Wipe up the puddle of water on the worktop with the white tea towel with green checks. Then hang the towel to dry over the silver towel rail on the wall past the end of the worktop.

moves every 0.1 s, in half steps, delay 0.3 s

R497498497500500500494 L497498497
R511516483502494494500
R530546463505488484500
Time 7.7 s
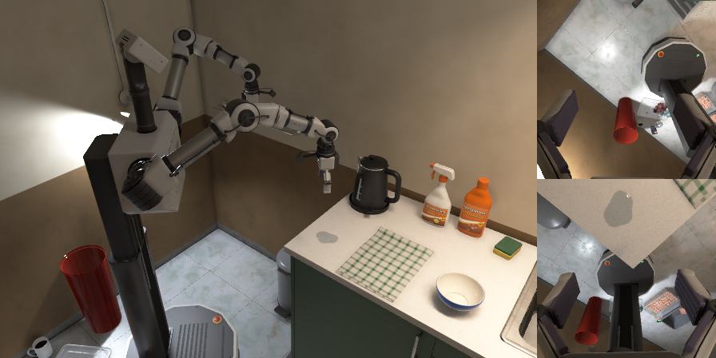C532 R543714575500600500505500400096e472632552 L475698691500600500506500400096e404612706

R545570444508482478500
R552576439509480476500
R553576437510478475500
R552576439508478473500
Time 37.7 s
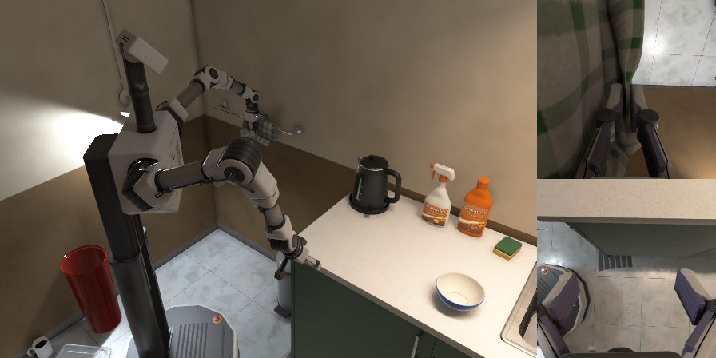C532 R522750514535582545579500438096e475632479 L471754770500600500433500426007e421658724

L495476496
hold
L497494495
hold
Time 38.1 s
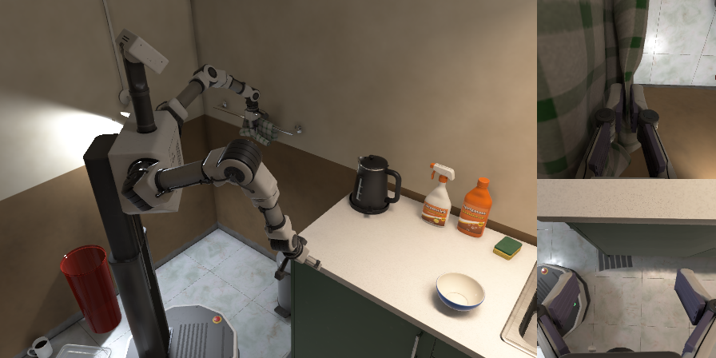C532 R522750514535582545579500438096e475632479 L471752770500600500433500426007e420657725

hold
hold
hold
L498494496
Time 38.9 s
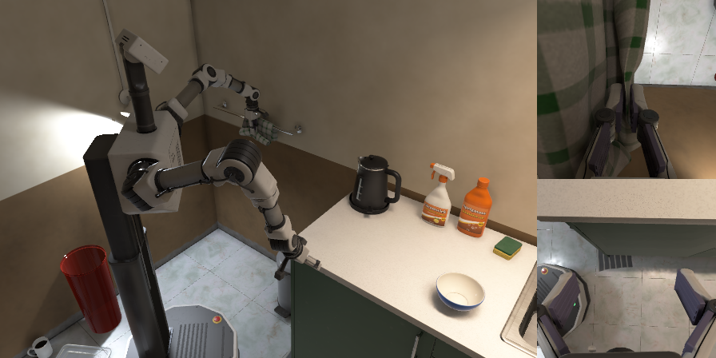C532 R522750514535582545579500438096e475632479 L471751770500600500433500426007e419657725

L495464496
L494432495
L497412497
L500414500501500498500
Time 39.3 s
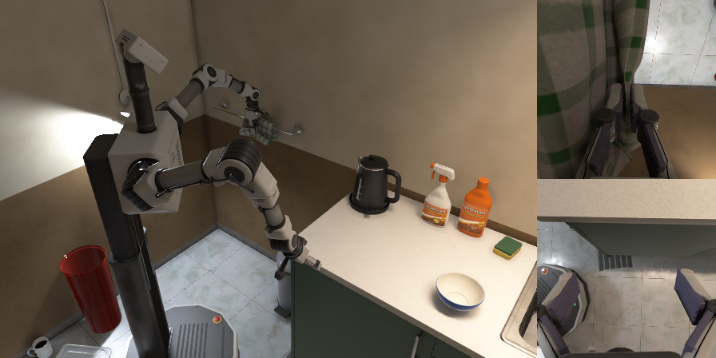C532 R522750514535582545579500438096e475632479 L471751770500600500433500426007e419657725

L508418509504500498500
L516420518505500497500
L523424526507500495500
L524430527507500495500
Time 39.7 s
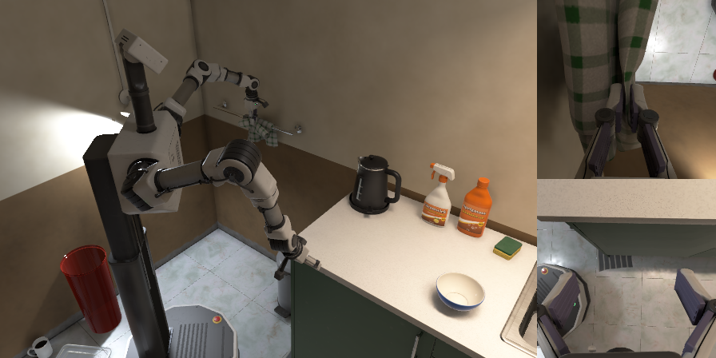C532 R522750514535582545579500438096e475632479 L471735771501600501433501426007e412653726

L513454516
L502478504501500498500
L497492497501500498500
hold
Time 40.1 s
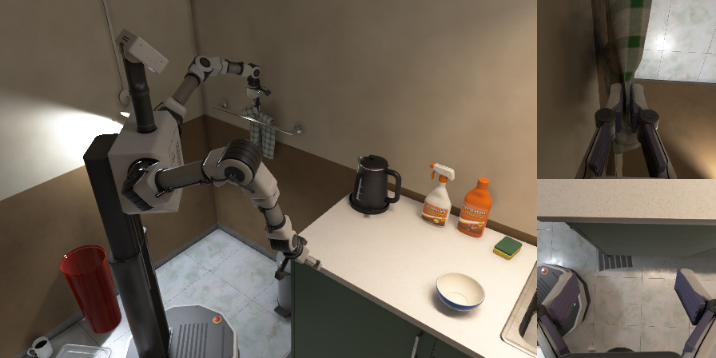C532 R522750514535582545579500438096e475633479 L476721776504600505433506426007e415647724

L495496496
hold
hold
hold
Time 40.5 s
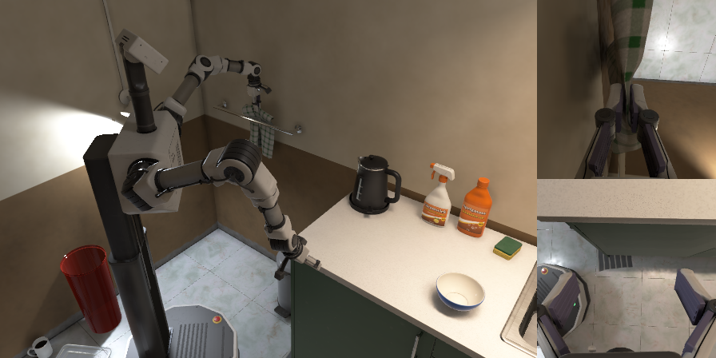C532 R522750514535582545579500438096e475632479 L477720777505600505433507426007e416647723

hold
hold
hold
hold
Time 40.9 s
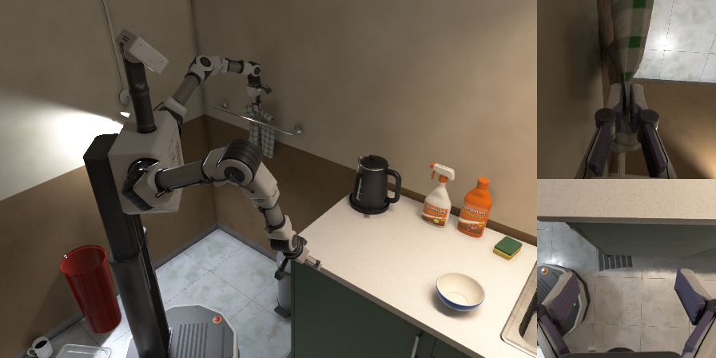C532 R522750514535582545579500438096e475632479 L477720777505600505433507426007e415647723

hold
hold
hold
hold
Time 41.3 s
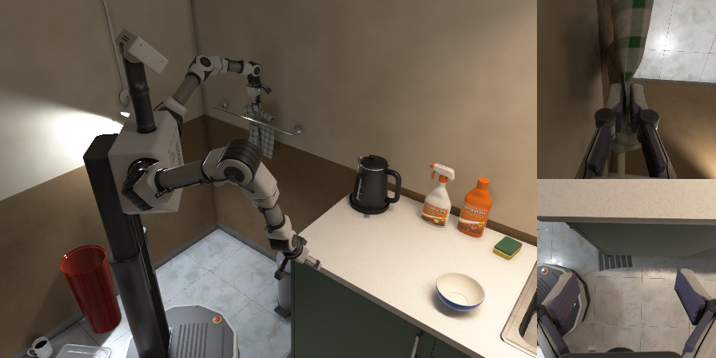C532 R522750514535582545579500438096e475632479 L477720777505600505433507426007e415647723

hold
hold
hold
hold
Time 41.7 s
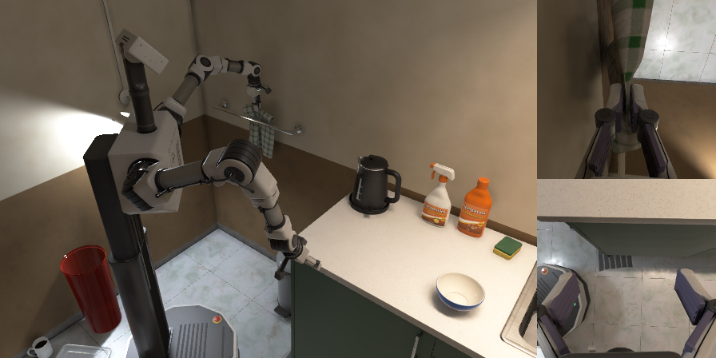C532 R522750514535582545579500438096e475632479 L477720777505600505433507426007e415647723

L489512488497500503500
L482528481495500503500
L477538474493500505500
L479538475495500503500
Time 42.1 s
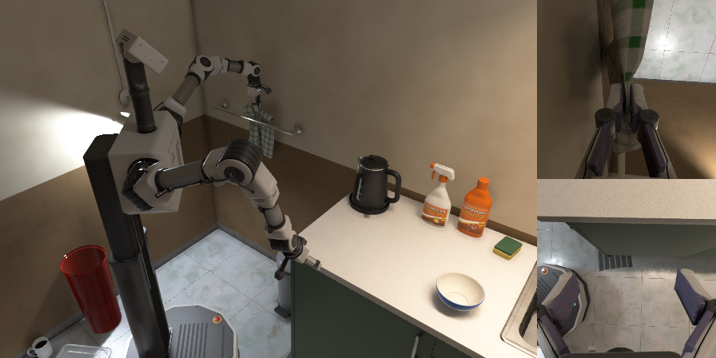C532 R522750514535582545579500438096e475632479 L477720777505600505433507426007e415647723

L479538478496500505500
L482536481
L486536486497500503500
L489536488
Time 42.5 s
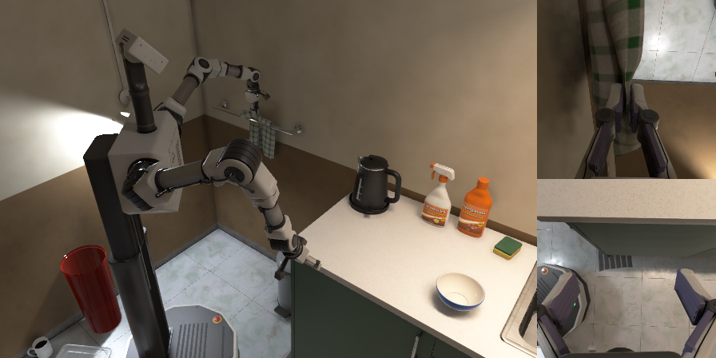C532 R522750514535582545579500438096e475632479 L473728773502600502433502426007e413649725

L492536491
L493536492
L495536493
L494534495
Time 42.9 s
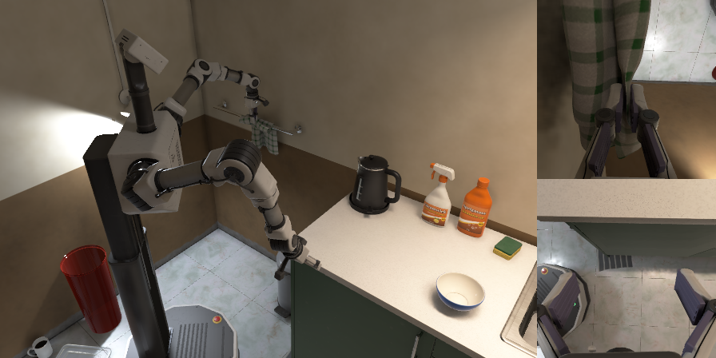C532 R522750514535582545579500438096e475633479 L471736771500600500433500426007e413652725

L494522495
hold
hold
hold
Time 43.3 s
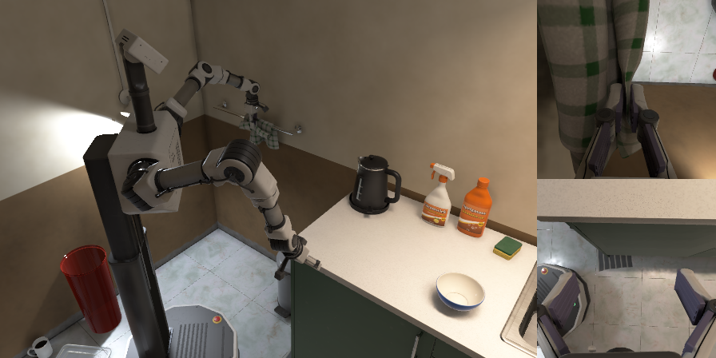C532 R522750514535582545579500438096e475632479 L471744770500600500433500426007e415655725

hold
hold
hold
hold
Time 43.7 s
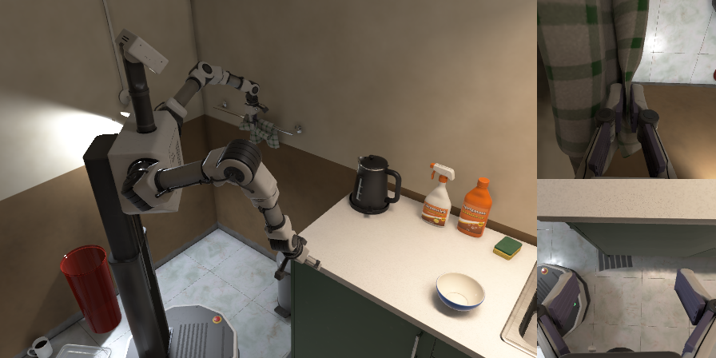C532 R522750514535582545579500438096e475632479 L471744770500600500433500426007e415655726

hold
hold
hold
hold
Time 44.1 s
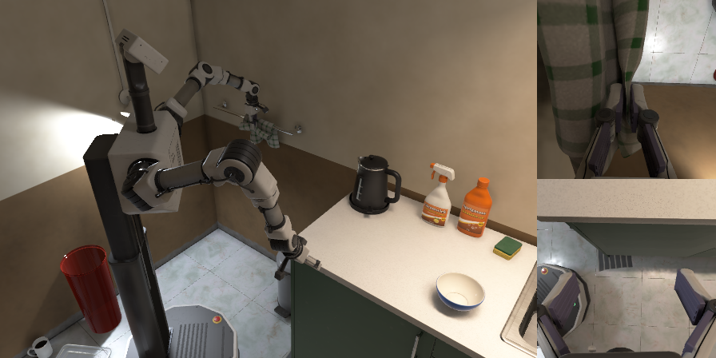C532 R522750514535582545579500438096e475632479 L471744770500600500433500426007e415655726

hold
hold
hold
hold
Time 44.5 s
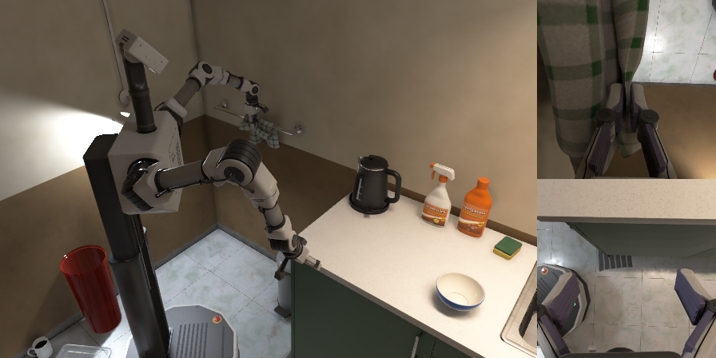C532 R522750514535582545579500438096e475632479 L471744770500600500433500426007e415655726

L497508497
L497518497
L497516497
hold
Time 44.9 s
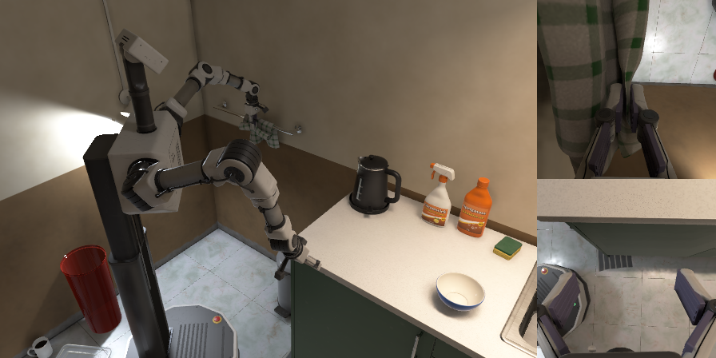C532 R522750514535582545579500438096e475632479 L471744770500600500433500426007e415655726

hold
hold
hold
hold
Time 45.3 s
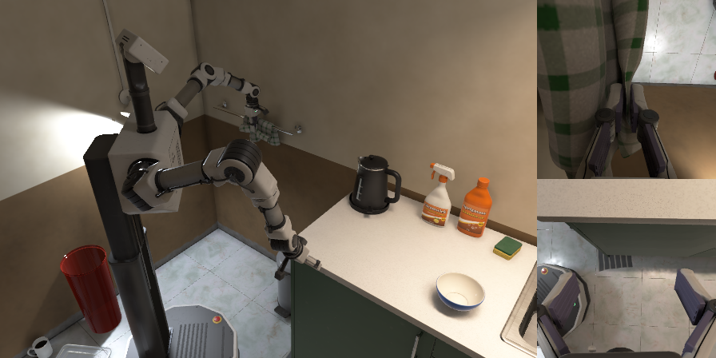C532 R522750514535582545579500438096e475632479 L471747770500600500433500426007e417655725

hold
hold
hold
hold
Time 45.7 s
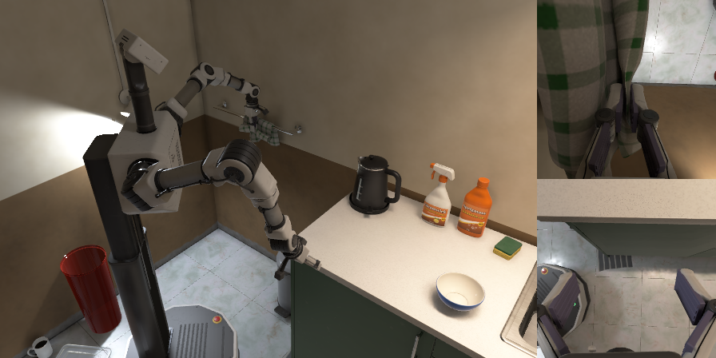C532 R522750514535582545579500438096e475632479 L471747770500600500433500426007e417655725

hold
hold
hold
hold
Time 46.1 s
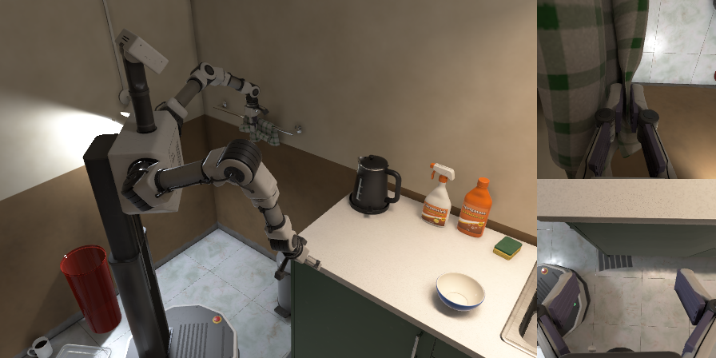C532 R522750514535582545579500438096e475632479 L471747770500600500433500426007e417655725

hold
hold
hold
L497496495500500500522
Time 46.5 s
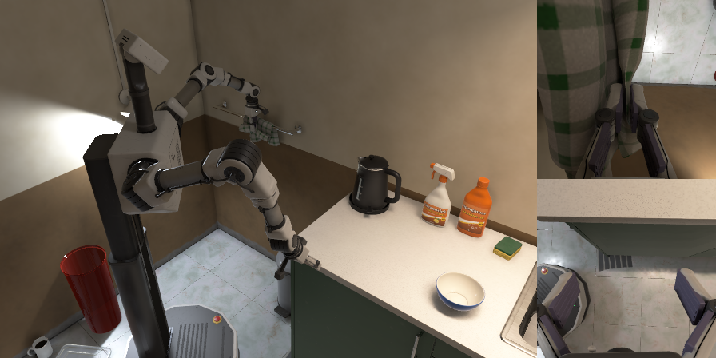C532 R522750514535582545579500438096e475632479 L471747770500600500433500426007e417655725

hold
hold
L497498497
hold
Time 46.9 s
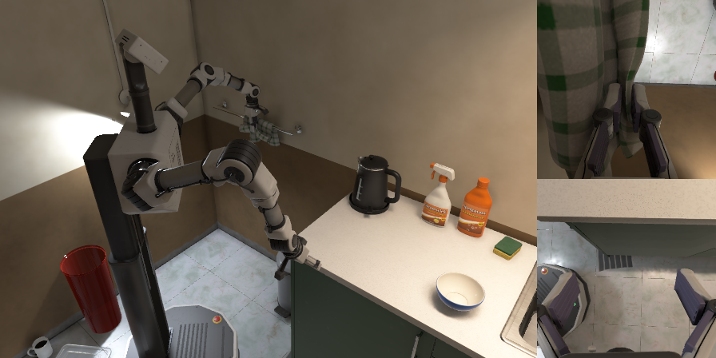C532 R522750514535582545579500438096e475632479 L471747770500600500433500426017e417655725

hold
L498496499
hold
hold
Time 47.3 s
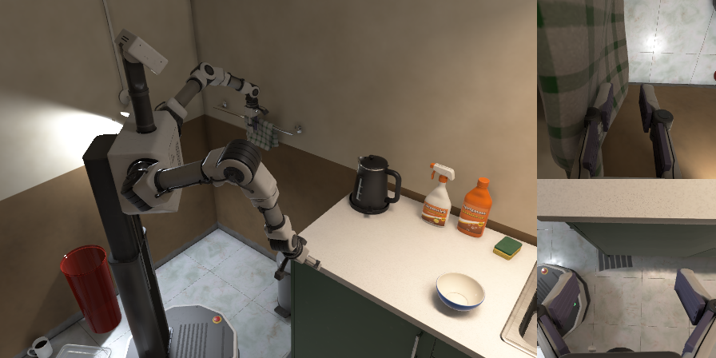C532 R522750514535582545579500438096e475632479 L471747770500600500433500426028e417656725

hold
L497496495
L487494484
L480494474
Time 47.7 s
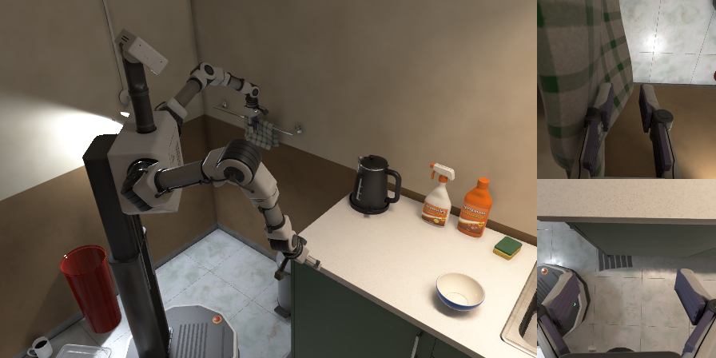C532 R522750514535582545579500438096e475632479 L471747770500600500433500426028e417656725

L478492464
L483488458
L489480443497500500500
L498474429495500503500
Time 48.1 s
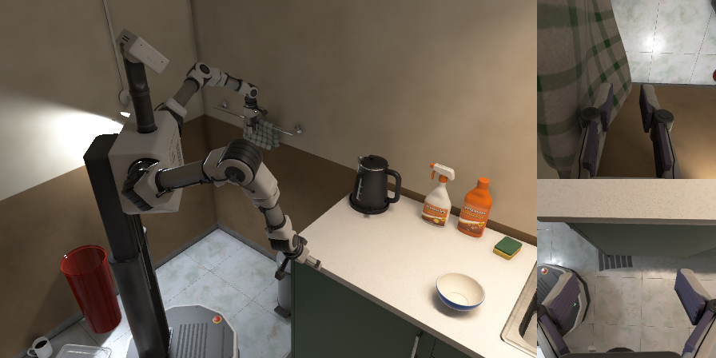C532 R522750514535582545579500438096e475632479 L469747767500600500433500426029e412656727

L505468420493500505500
L509466415495500506500
L510464411493500505500
L508468419493500505500
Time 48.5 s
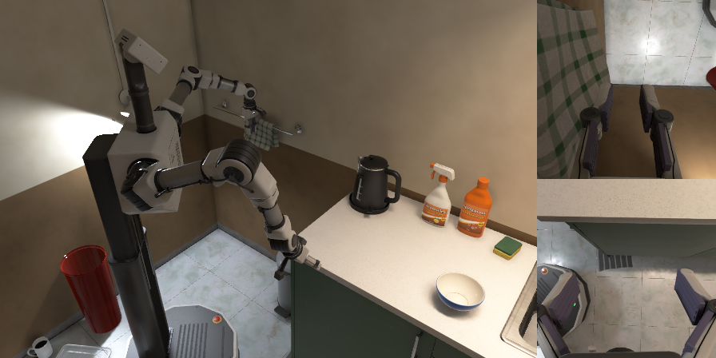C532 R522750514535582545579500438096e475633479 L468743756499600499433498426029e401660729

L502478450
hold
hold
hold
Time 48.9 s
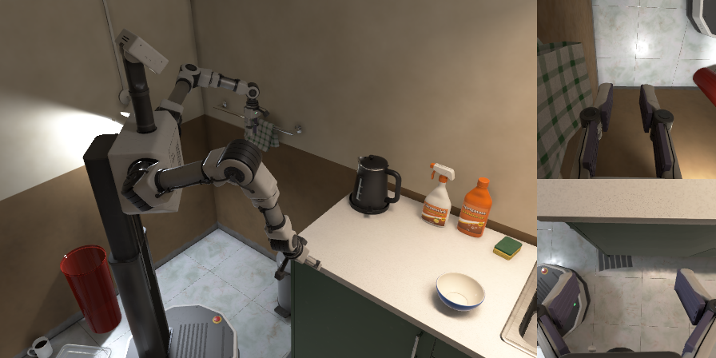C532 R522750514535582545579500438096e475633479 L471737741496600496433494426029e399657729

hold
hold
hold
hold
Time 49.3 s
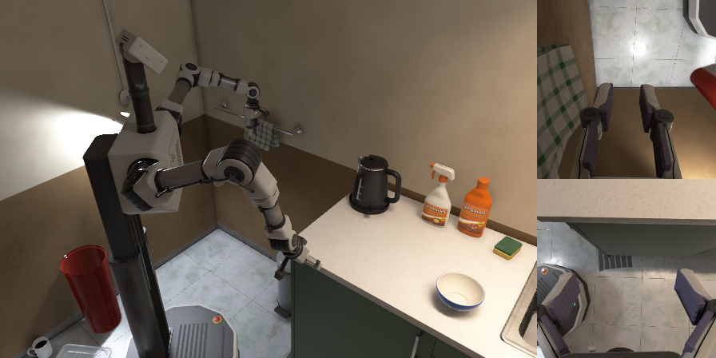C532 R522750514535582545579500438096e475632479 L471737740495600495433493426029e400656729

hold
hold
hold
hold
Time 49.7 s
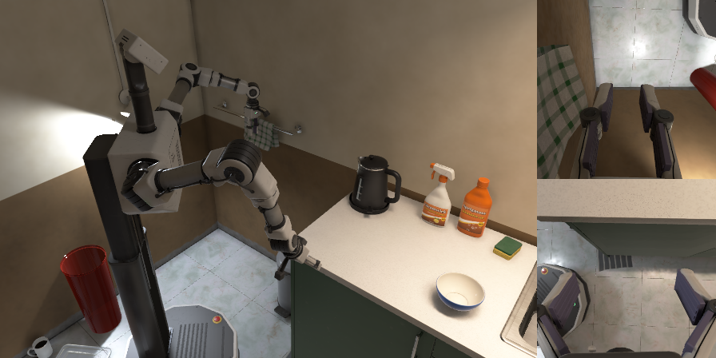C532 R522750514535582545579500438096e475632479 L471737740495600495433493426029e400656729

hold
hold
hold
hold
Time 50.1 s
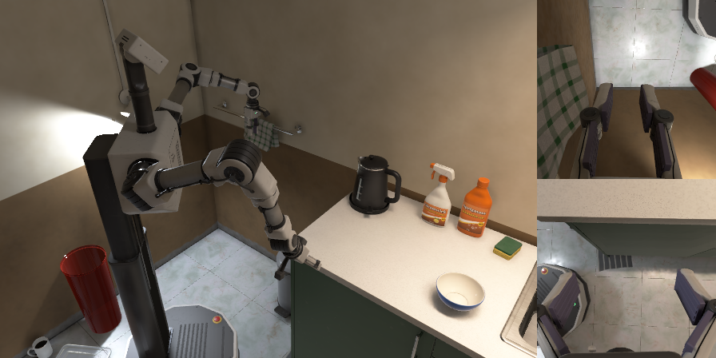C532 R522750514535582545579500438096e475632479 L471737740495600495433493426029e400656729

hold
hold
hold
hold
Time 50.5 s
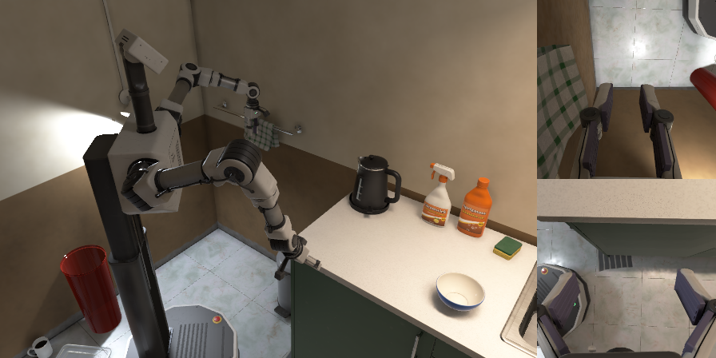C532 R522750514535582545579500438096e475632479 L471737740495600495433493426029e400656729

hold
hold
hold
hold
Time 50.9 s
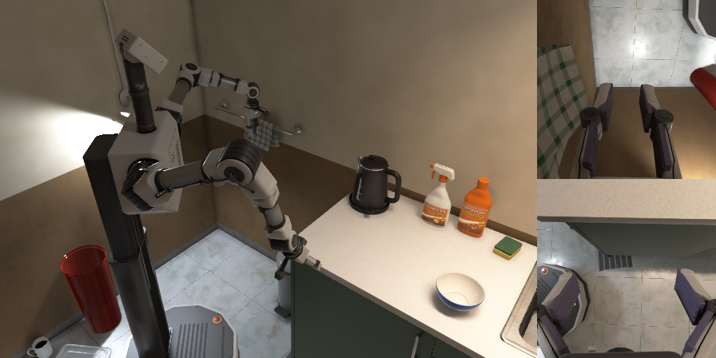C532 R522750514535582545579500438096e475632479 L471737740495600495433493426029e400656729

hold
hold
hold
hold
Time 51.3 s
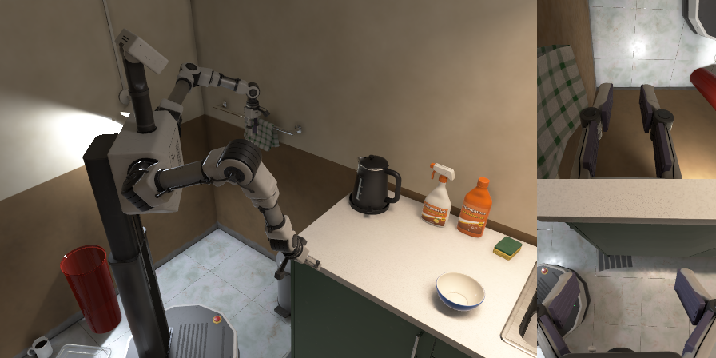C532 R522750514535582545579500438096e475632479 L471737740495600495433493426029e400656729

done
